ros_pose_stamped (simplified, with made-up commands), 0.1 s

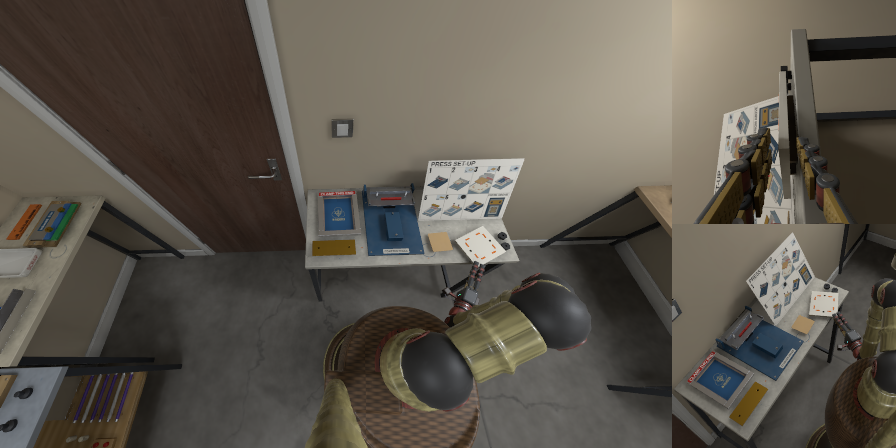R 416 -412 868, 87 -48 1, 1 -1 -100, 30. Base. Camera 41 187 1898, 49 2 -87, 5 -100 0
pose: {position: {x: 0.4161, y: -0.4118, z: 0.8679}, orientation: {x: -0.357, y: 0.606, z: -0.612, w: 0.361}}
gripper: {position: 0.0298}
base: {forward: 0.0000, left: 0.0000, turn_left: 0.000}

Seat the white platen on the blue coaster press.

pose: {position: {x: 0.4232, y: -0.4151, z: 0.8680}, orientation: {x: -0.358, y: 0.607, z: -0.612, w: 0.360}}
base: {forward: 0.0000, left: 0.0001, turn_left: 0.000}
